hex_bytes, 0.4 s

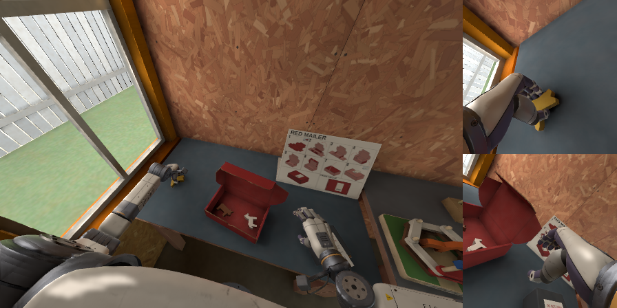R 244 579 202, -4 85 52, -7 -52 85, 65, tips 15 7 124, 21 86 126, 4 86 125, -12 87 122, -27 89 109. L -309 732 516, -1 100 0, 10 0 -100, 27, tips 16 -23 124, 21 -64 126, 4 -66 125, -12 -64 122, -27 -62 110. Camera 749, 0 72 70, 100 0 0

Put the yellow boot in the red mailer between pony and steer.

8008008008008008005388008008008008008008008008008008008008008008008398444AB800800800E02800800800800800800800800800800800800800800800
